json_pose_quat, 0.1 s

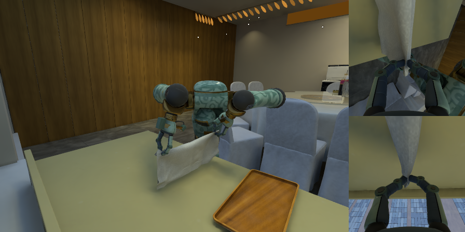R 595 -220 925, 18 -26 -95, 74 67 -5, 0, tips 0 -4 94, 0 7 95. L 421 -31 926, -45 -41 -79, -59 -53 61, 0, tips 0 4 94, 0 -6 94. Camera 1083 -163 1152, -97 -4 -24, -3 100 -1
{"right": {"position": [0.595, -0.220, 0.925], "rotation": [0.138, 0.395, 0.904, -0.085], "gripper": 0.000, "thumb": [0.000, -0.004, 0.094], "index": [0.000, 0.007, 0.095]}, "left": {"position": [0.421, -0.031, 0.926], "rotation": [0.294, 0.865, -0.384, -0.132], "gripper": 0.000, "thumb": [0.000, 0.004, 0.094], "index": [0.000, -0.006, 0.094]}}

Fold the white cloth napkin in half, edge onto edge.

{"right": {"position": [0.585, -0.230, 0.901], "rotation": [0.112, 0.392, 0.905, -0.123], "thumb": [0.000, 0.027, 0.062], "index": [0.000, -0.030, 0.043]}, "left": {"position": [0.413, -0.040, 0.903], "thumb": [0.000, -0.026, 0.062], "index": [0.000, 0.030, 0.047]}}
